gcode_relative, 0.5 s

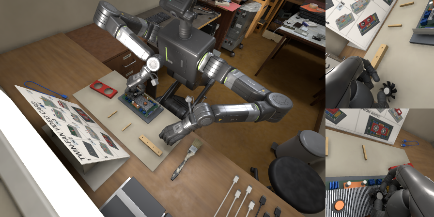R 418 -29 858, 1 1 -100, 79 -61 0, 9, tips 17 30 106, 18 63 108, 7 44 67, -10 41 59, -21 41 54. L 477 271 843, -1 0 -100, -83 56 0, 11, tips 17 -29 106, 18 -66 108, 7 -43 74, -10 -40 67, -21 -39 60. Base. Camera 786 416 1531, -48 -33 -81, -66 75 9

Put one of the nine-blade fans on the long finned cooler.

T1 G91 G1 X0.1 Y-1.2 Z-6.1 A0.0 B0.0 C0.0 S6.1
T2 G91 G1 X0.0 Y0.0 Z0.0 A0.0 B0.0 C0.0 S11.2
